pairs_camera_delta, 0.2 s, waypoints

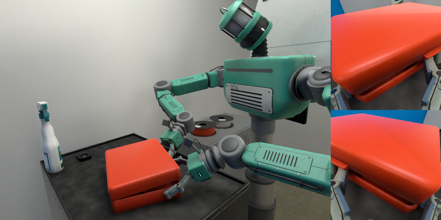R -39 182 753, -59 60 -54, -65 5 76, 116. L 7 211 620, -85 43 29, 10 -41 91, 116. Base. Camera 1340, -6 -97 -23

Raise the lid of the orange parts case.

R: position x=+8 y=+2 z=-5 rotation rx=-0.2 ry=-3.3 rz=-1.3 | L: position x=+1 y=+0 z=+10 rotation rx=+0.8 ry=+3.3 rz=+1.2 | base forward=+0 left=+0 turn_left=+0.0
